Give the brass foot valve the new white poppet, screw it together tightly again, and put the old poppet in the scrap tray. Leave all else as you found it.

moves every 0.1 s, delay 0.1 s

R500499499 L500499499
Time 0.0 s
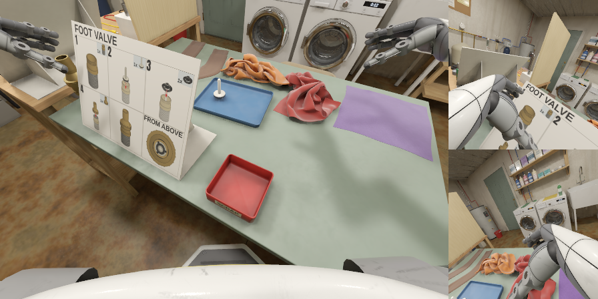C553 R590551365426554539544494590104t509490633i525612635m507613635r489613631e653556249 L403546353562560551556511418104t509510633i525388635m506387635r489387631e343553238

Li499500500m500502500
Li497500500m499521498r500511501
Li494500500m499547484r499545493
Li493500500m500557458r499563468
Lm501539455r500551443
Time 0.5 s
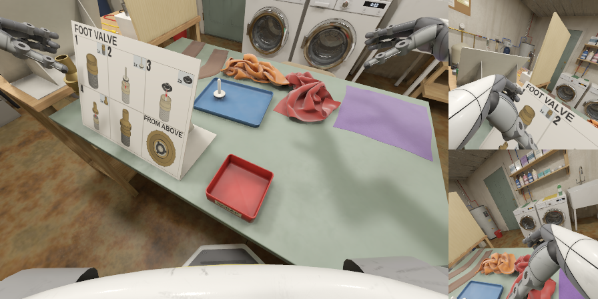C553 R590551365426554539544494590104t509490633i525612635m507613635r489613631e653556249 L403546353562560551556511418093t509510633i521388635m506414631r488407632e343553238

Lm501515469r500522451
Lr501503475
Lm500501493r501499493
hold
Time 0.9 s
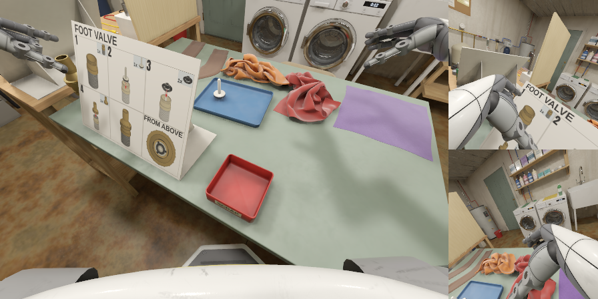C553 R590551365426554539544494590104t509490633i525612635m507613635r489613631e653556249 L403546353562560551556511418073t509510633i517389635m506453584r488457572e343553238

hold
Rr500489501
Rr499455493
Ri501500500r499438468
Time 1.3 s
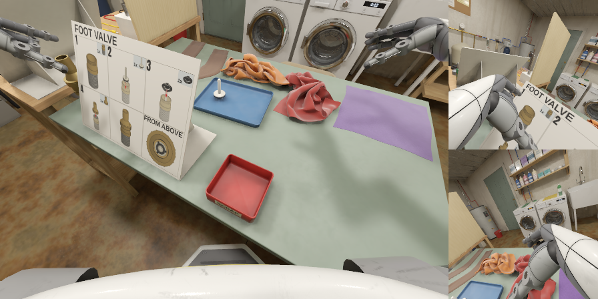C553 R590551365426554539544494590104t509490633i525612635m507613635r489610632e653556249 L403546353562560551556511418073t509510633i517389635m506453581r489456571e343553238

Rr500449443
Rr500478451
hold
Rr501501493
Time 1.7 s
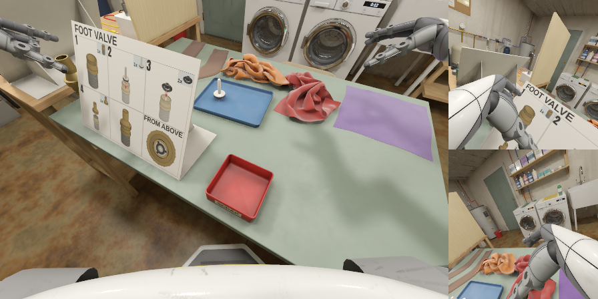C553 R590551365426554539544494590104t509490633i526612635m507613635r488543578e653556249 L403546353562560551556511418073t509510633i517389635m506453581r489456571e343553238

hold
R500497499 L500498499
R500493499e500494501 L500493499e500494501
R500487498e500487500 L500486498e500487500
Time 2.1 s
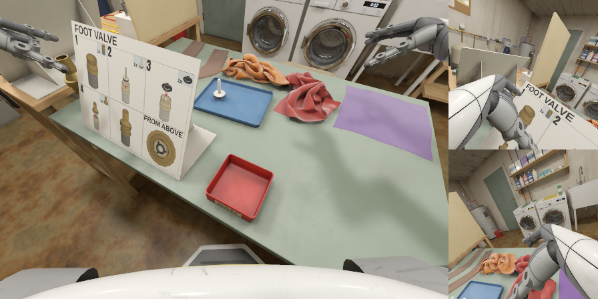C553 R590550365426554539544494590104t509490633i526612635m507613635r489544571e653555250 L403546353562560551556511418073t509510633i517389635m506453581r489456571e343553238

R500480498e500481500 L500480498e500480500
R500475498e500477501 L500476498e500476501
R500473499e500476502 L500473499e500475502
R500474499e500477502 L499474499e500476501
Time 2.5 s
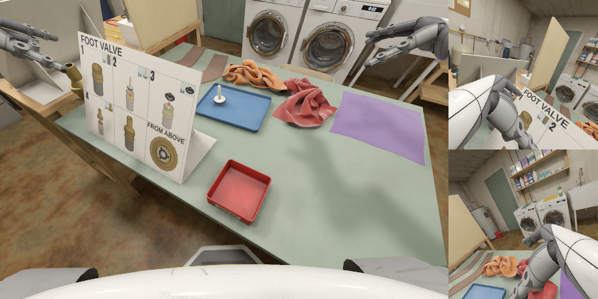C553 R590550365426554539544494590104t509490633i526612635m507613635r489544571e653554250 L403545352562560551556511418073t509510633i517389635m506453581r489456571e343551239

R500478499e500479501 L499478499e500478500
R500481499e500481501 L500482499e500481500
R500482499e500482501 L500482499e500482501
R500482499e500483501 L500482499e500482501
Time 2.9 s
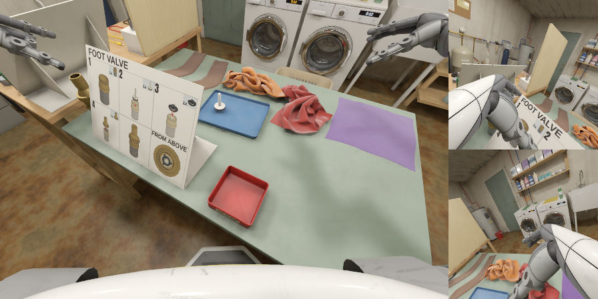C553 R590549365426554539544494590104t509490633i526612635m507613635r489544571e653554250 L403544352562560551556511418073t509510633i517389635m506453581r489456571e343552238

R500484499e500485501 L500483499e500483500
R500482499e500483501 L500481499e500482501
R500481498e500482501 L500481499e501482501
R500481498e500481500 L500481498e500481500
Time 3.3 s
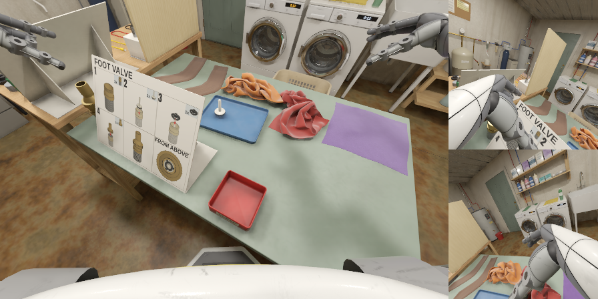C553 R590549365426554539544494590104t509490633i526612635m507613635r489544571e653554250 L403544353562560551556511418073t509510633i517389635m506453581r489456571e343551239

R500479499e500479501 L500479498e500479500
R500480499e500480501 L500480499e500480500
R500479499e500480501 L500480499e500479500
R500480499e500480500 L500480499e500479500
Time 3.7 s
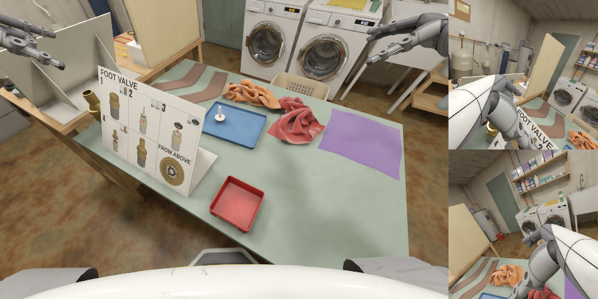C553 R590549365426554539544494590104t509490633i526612635m507613635r489544571e653554250 L403545353562560551556511418073t509510633i517389635m506453581r489456571e343551238

R500484498e500482500 L500484498e500482499
R500491498e500490500 L500491498e500490500
Le500495500
hold
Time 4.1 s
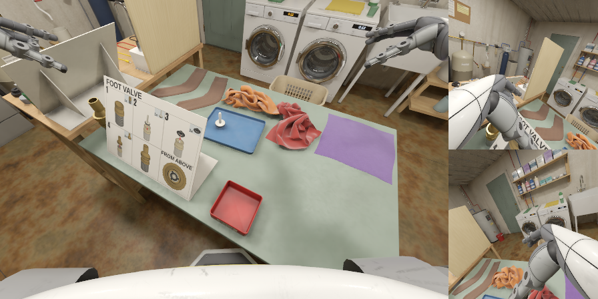C553 R590550365426554539544494590104t509490633i526612635m507613635r489544571e653555249 L403546352562560551556511418073t509510633i517389635m506453581r489456571e343552238

hold
hold
hold
L493510507496504505500t501495501i500503501
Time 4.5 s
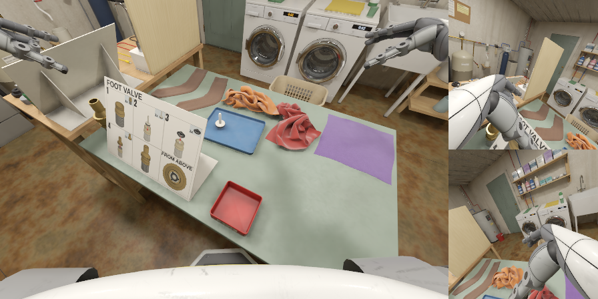C553 R590551365426554539544494590104t509490633i526612635m507613635r489544571e653556249 L403546352562560551556511418073t509510633i517389635m506453581r489456571e343553238

L485522517492508511500t501492501i499507501
L479531525489511515500t502490500i500509500e502485521
Re500500501 L476536528488512518500t502490500i500510500e503495532
L475538529489513520500t502490500i500509500
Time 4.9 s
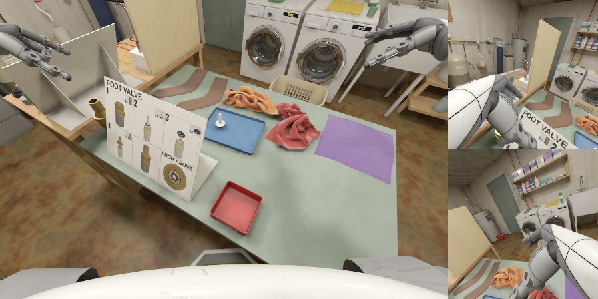C553 R590551365426554540544494590104t509490633i526612635m507613635r489544571e653556249 L395560362554578531541508409056t511498634i517400636m506453581r489456571e343548247

L476538529490514522500t500495500i500505500
L477538529491514522500t501480499i501519499m500500497r500500498
L478539528492513523500t500499500i500500499m500499500r501500500
L479540528493513523500t500498500i500501500
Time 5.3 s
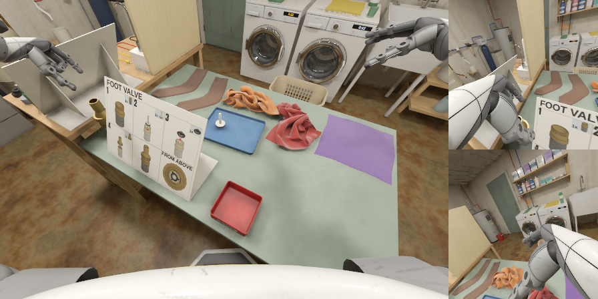C553 R590551365426554539544494590104t509490633i526612635m507613635r489544571e653555249 L384577373531595510519504402034t513484634i517414635m506453579r489456570e347554264

L479539527495513523500t499507500i499493500m500500501r500500501
L482533523497511521500
L486525517498508517500e509503521
L492514509499505510500e505500511
